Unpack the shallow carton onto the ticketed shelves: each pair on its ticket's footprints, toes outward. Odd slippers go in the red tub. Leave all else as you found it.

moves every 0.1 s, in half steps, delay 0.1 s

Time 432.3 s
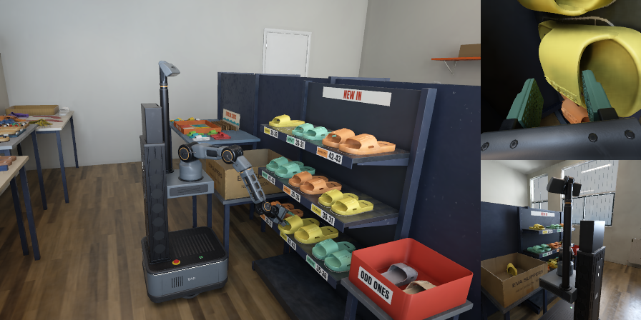C516 R577697656581547535456588482051e491607667

R545498519
R532500515
R516498508
hold
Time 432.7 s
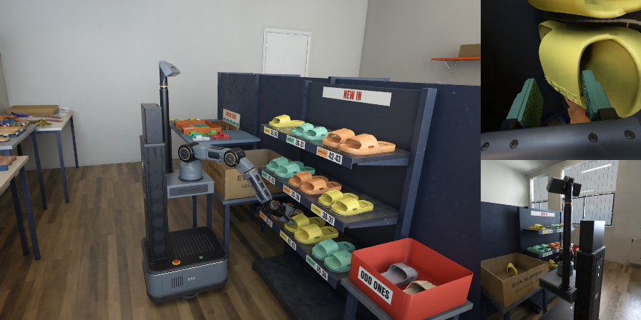C516 R586697659581547535456588482051e495612671

R500500498
hold
R500500500
R496498498
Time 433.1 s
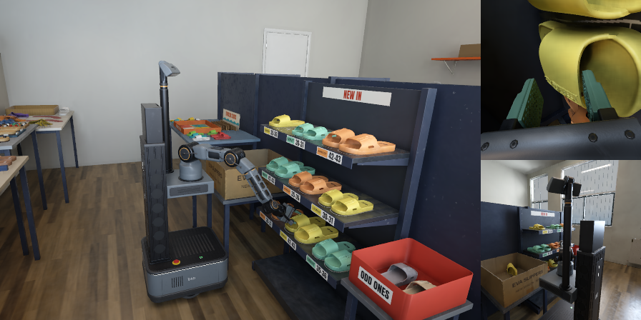C516 R586697659581547534457588482051e495613671

R480494493
R459488483
R439480472500502500500
R423474468502504504500
